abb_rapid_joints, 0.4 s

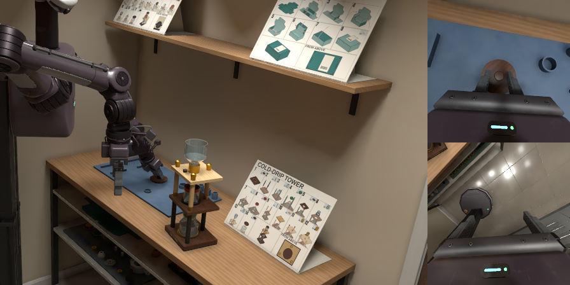R joints 31 129 -30 140 -68 26 125, 268 -395 416, 0 0 -100, 0 -100 0, 110. L joints 61 55 -120 68 -11 -26 139, 512 499 40, 47 32 -82, 57 -82 0, 37. Torso joints 917. Base. Camera 198 -1662 997, 24 91 -33, 97 -22 10
T_ROB_R: MoveAbsJ [30.6,128.8,-30.0,139.6,-67.6,25.5,124.6], vmax, fine, tool0;
T_ROB_R: g_MoveTo 110.0;
T_ROB_L: MoveAbsJ [60.6,55.5,-119.9,68.3,-11.2,-25.7,138.6], vmax, fine, tool0;
T_ROB_L: g_MoveTo 37.5;
Set_torso [917.2];
Set_base [0.0,0.0,0.0];

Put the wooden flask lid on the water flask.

T_ROB_L: MoveAbsJ [60.5,55.4,-119.9,68.3,-11.1,-26.1,138.5], vmax, fine, tool0;
T_ROB_L: g_MoveTo 0.5;
Set_base [0.0,0.1,0.0];
